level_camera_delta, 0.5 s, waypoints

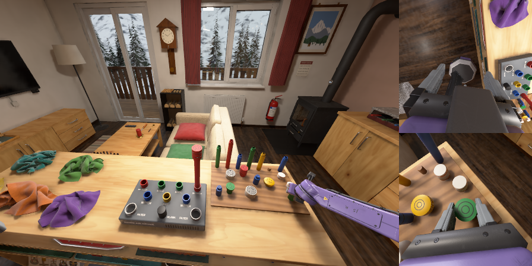R 502 647 422, 32 80 51, 85 0 -53, 46. L -534 381 110, 0 100 0, 48 0 88, 94. Base. Camera 711, 0 54 84, 100 0 0

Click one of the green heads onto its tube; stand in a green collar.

R449425549500491500490 L500500500 B500500500
